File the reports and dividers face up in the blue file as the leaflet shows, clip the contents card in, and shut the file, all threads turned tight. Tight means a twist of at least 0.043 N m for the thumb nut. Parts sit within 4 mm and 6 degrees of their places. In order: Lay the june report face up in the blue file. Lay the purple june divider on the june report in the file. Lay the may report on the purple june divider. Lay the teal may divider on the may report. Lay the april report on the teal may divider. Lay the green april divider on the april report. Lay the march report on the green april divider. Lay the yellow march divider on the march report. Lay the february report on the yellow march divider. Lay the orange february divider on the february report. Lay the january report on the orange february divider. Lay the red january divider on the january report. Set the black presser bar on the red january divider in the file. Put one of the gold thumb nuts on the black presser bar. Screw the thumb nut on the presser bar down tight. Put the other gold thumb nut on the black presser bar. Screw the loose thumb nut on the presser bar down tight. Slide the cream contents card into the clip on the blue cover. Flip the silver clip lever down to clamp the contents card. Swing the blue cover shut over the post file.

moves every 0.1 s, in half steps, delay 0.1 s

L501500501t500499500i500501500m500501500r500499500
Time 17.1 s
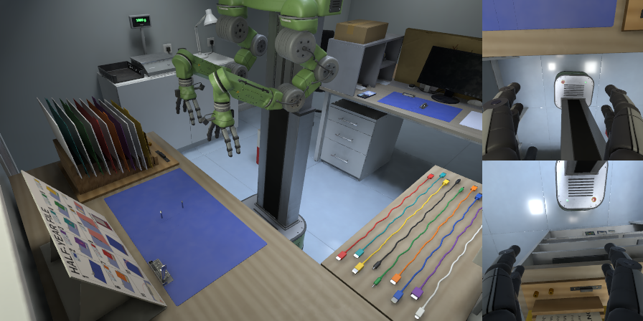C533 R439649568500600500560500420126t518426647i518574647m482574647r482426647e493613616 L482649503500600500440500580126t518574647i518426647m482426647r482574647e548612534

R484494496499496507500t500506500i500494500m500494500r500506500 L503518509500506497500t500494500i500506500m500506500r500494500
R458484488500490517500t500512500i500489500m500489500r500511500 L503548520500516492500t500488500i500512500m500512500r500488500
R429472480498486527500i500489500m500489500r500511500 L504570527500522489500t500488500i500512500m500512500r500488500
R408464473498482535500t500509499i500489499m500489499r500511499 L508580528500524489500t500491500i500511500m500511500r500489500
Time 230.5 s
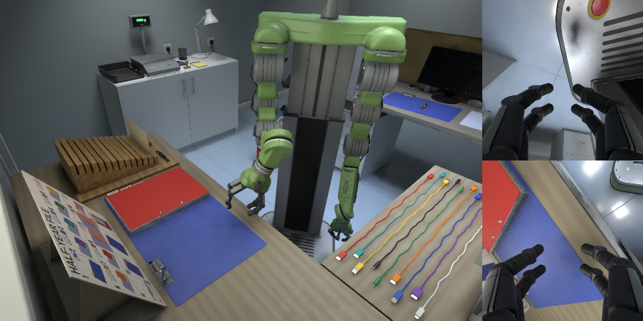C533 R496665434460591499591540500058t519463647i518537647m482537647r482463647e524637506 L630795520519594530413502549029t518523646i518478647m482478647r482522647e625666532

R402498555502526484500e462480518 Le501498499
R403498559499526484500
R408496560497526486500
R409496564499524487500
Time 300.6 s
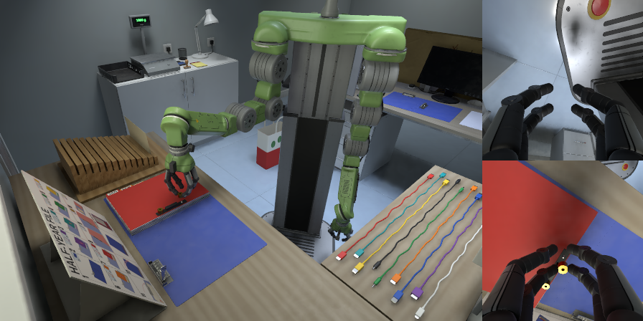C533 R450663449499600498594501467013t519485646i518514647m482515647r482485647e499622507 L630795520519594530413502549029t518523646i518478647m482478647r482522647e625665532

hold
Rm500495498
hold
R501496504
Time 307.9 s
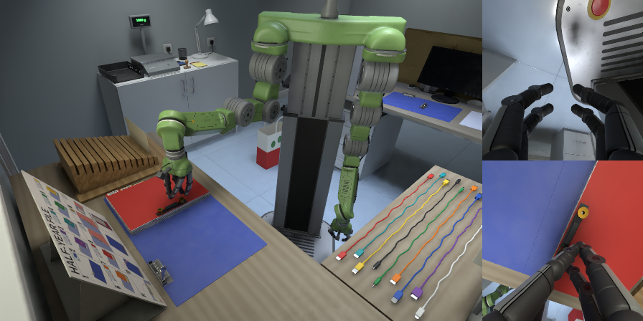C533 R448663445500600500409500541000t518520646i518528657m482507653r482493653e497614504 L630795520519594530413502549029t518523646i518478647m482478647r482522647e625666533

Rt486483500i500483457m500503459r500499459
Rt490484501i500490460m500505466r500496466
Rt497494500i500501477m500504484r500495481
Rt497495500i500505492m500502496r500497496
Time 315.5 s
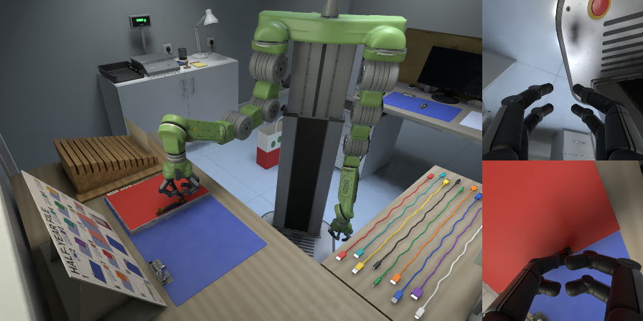C533 R448667445499600499600501507000t500502645i518511608m482511608r482489608e495628502 L630795521519594530413502549029t518523646i518478647m482478647r482522647e625665532

R503516500500624497500e500506500
R503516500500624497500t500492504e500506500
R501516501500624497500t500492504e500508500
R501516501500624497500t500492504e500508500
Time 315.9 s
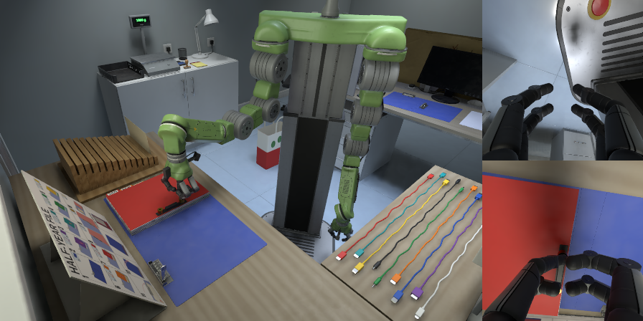C533 R449666445499600499568500427000t500501646i518511608m482511608r482489608e495628502 L630795521519594530413502549029t518523646i518478647m482478647r482522647e625665532

R500516500501626499500e500506500
R500516500503626497500t500491504e500506500
R500516503500624497500e500508500
R500516503500624497500e500510503
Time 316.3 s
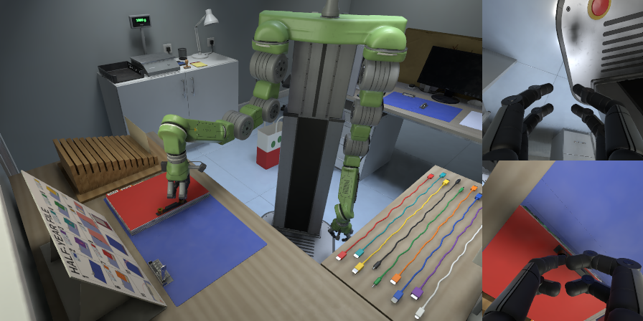C533 R449666445499600500485499401000t500500646i518511608m482511608r482489608e495627502 L630795521519594530413502549029t518523646i518478647m482478647r482522647e625665532

R500516503500624497500e500508503
R500516503500616497500e501512501
R501516504501574499500t501491505
R501516504501530499500
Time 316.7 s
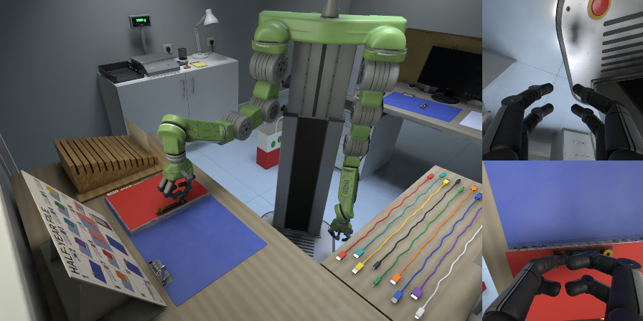C533 R448666445499600499417499445000t500501646i518511608m482511608r482489608e495628502 L630795521519594530413502549029t518523646i518478647m482478647r482522647e625666532

hold
hold
R501506504t502490504
R501496504501494499500e501486501
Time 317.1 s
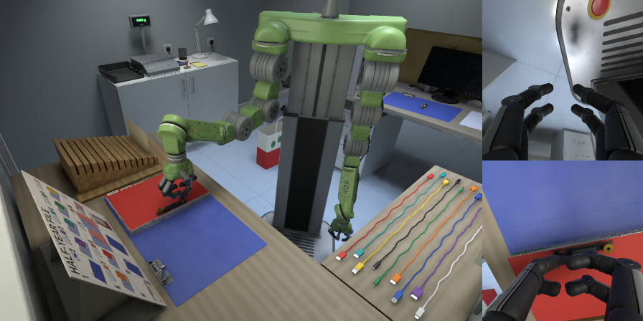C533 R449666445499600499414499449000t500502647i518511608m482511608r482489608e495628502 L630795521519594530413502549029t518523646i518478647m482478647r482522647e625666532

R500496503501452499500t501489504e504474504 Le500496494
R503498503501406499500
R506500503500384500500t500493502
R506500503500380500500
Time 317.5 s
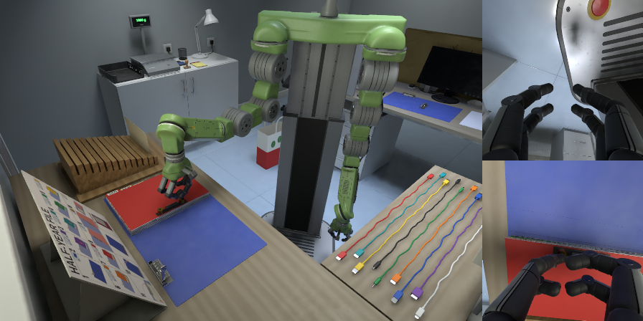C533 R448666445500600500445500416000t501497649i518511608m482511608r482489608e496624502 L630795520519594530413502549029t518523646i518478647m482478647r482522647e625665531

R503500503500378500500t500494502
R503500503500378500500t499495501e504472504 Le501500501
R501500504501378501500t499496501
R501502504501380501500
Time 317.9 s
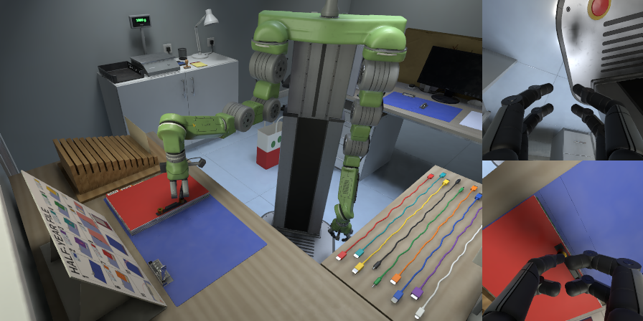C533 R449666445500600499531500405000t501496648i518511608m482511608r482489608e496619503 L630795520519594530413502549029t518523646i518478647m482478647r482522647e625665532

R500500503500380500500t499498501e500494500
R500500503500378500500
R499500501501378501500t499499500e499500499
R500500500501380501500e499504499
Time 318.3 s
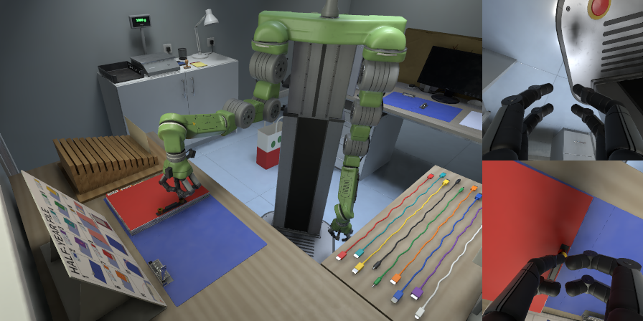C533 R449666445500600500594500465000t500497648i518511608m482511608r482489608e497616504 L630795521519594530413502549029t518523646i518478647m482478647r482522647e625666532

R500500500500378500500t500500499e499502499
R501500501500378500500e500500500
R501500501500380500500t500501500e500502500
R501500501500378500500t500502500e500502500
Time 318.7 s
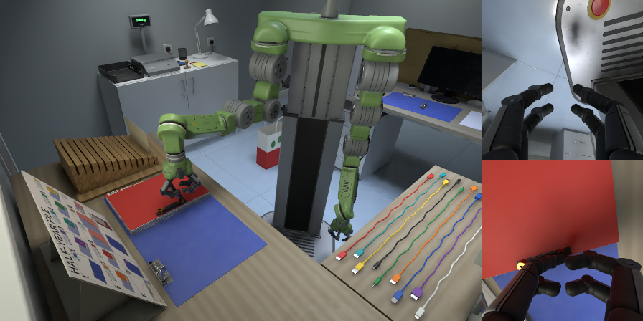C533 R448666445500600500586500551000t500497647i518511608m482511608r482489608e497617504 L630795520519594530413502549029t518523646i518478647m482478647r482522647e625666532

R501498501500378500500t500502500e500500500
R501498501500378500500t500502499e501500501
R501498501499378501500e501504501
R501498501499380501500e501504501
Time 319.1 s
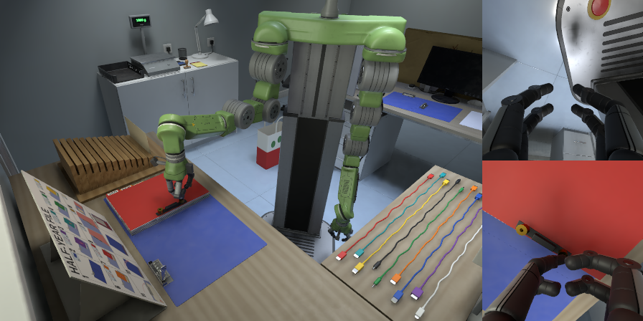C533 R448666445500600500513500599000t500500647i518511608m482511608r482489608e497617504 L630795520519594530413502549029t518523646i518478647m482478647r482522647e625666532

R503500503500380500500e501500501
R503502503500386500500
R501510501500428500500
R501516501500482500500
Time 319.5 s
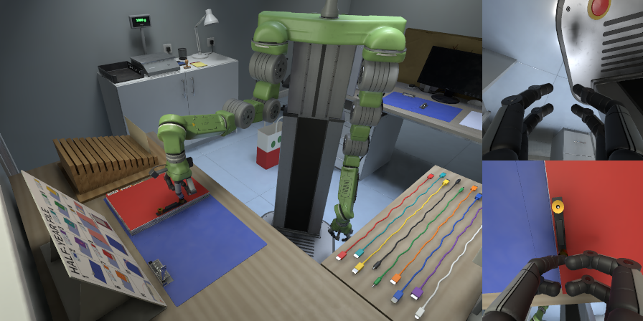C533 R449666445500600500436500577000t500500646i518511608m482511608r482489608e497616504 L630795520519594530413502549029t518523646i518478647m482478647r482522647e625666532

R500516503500546500500
R499516504500594500500t500498502
R499514504501618499500t500497502
R501514504501624499500
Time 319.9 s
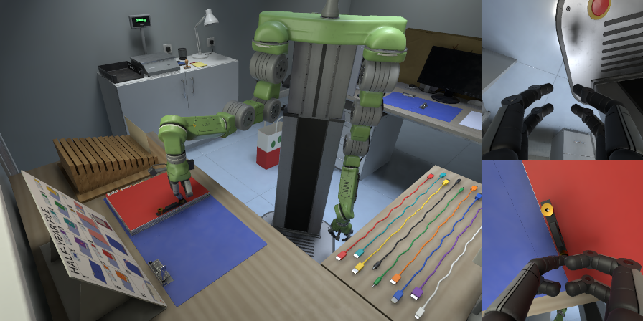C533 R448667445499600499470501596000t500503645i518511608m482511608r482489608e497618504 L630795521519594530413502549029t518523646i518478647m482478647r482522647e625666532

R503514506501626499500t500495503
R503514506501624499500
R504514504500624497500t501494503
R506516503500624497500t501494503
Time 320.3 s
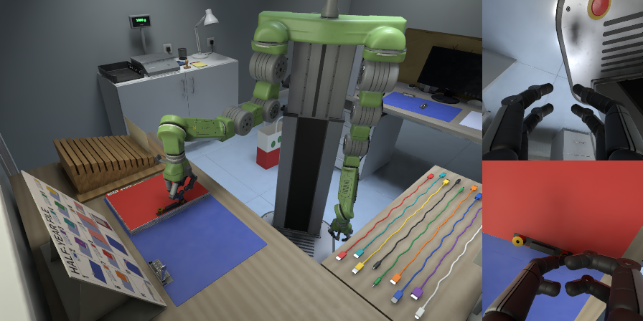C533 R448667445499600499556501583000t500503645i518511608m482511608r482489608e496623503 L630795521519594530413502549029t518523646i518478647m482478647r482522647e625666532

R504516501501626499500t501493504
R504516501501624499500e500516497
R504516501501624499500t500493504e501510501
R504516501500624497500t500492504e501510501
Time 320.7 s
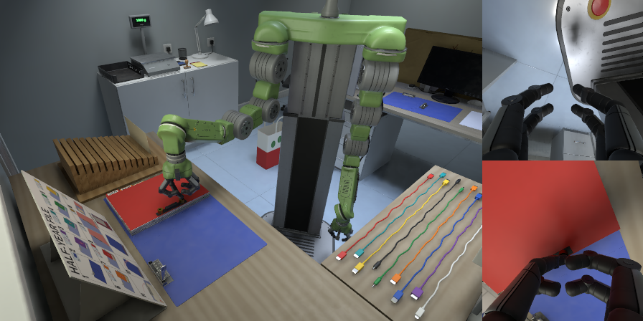C533 R448667445499600499600501507000t500502646i518511608m482511608r482489608e495627502 L630795521519594530413502549029t518523646i518478647m482478647r482522647e625666532

R503516500500624497500t500492504e500510500
R503516500500624497500t500491504e500506500
R501516499501624499500e501506501
R500518500501624499500e500506500
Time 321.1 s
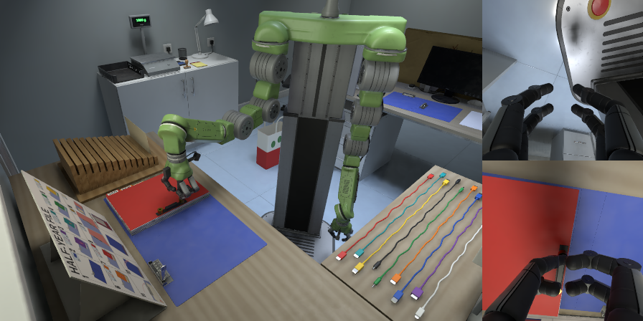C533 R449667445499600499568500427000t500501646i518511608m482511608r482489608e495628502 L630795521519594530413502549029t518523646i518478647m482478647r482522647e625666532

R500518500500626497500t501491504e500508500
R499518501500626497500e499510501
R499518501500624497500e500510500
R500518503500624497500e501508501
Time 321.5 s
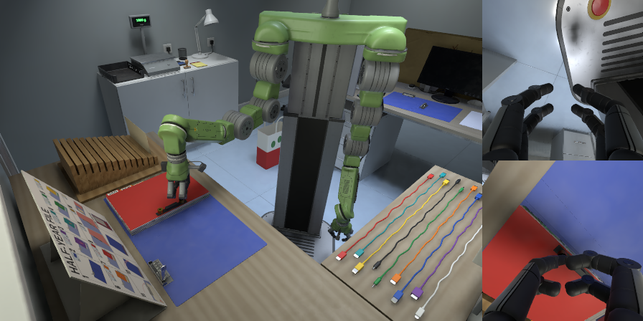C533 R449667445499600499485499401000t500501646i518511608m482511608r482489608e495628502 L630795521519594530413502549029t518523646i518478647m482478647r482522647e625666532

R500518503500624497500e501508501
R500518503500616497500e501508501
R501516504501576499500t501491504
hold
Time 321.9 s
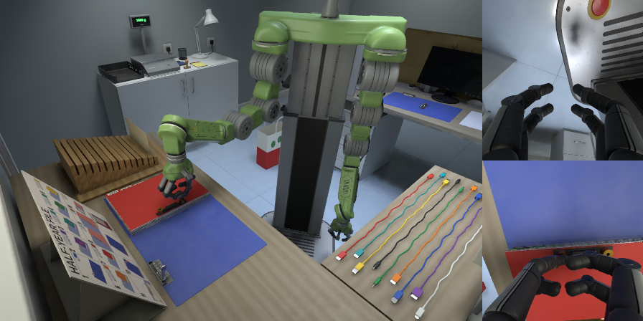C533 R448667445499600499417499445000t500501646i518511608m482511608r482489608e495627502 L630795521519594530413502549029t518523646i518478647m482478647r482522647e625666532

hold
Rt501490504
hold
R500506503
R500496503501494499500t501490505
R503494503501452499500
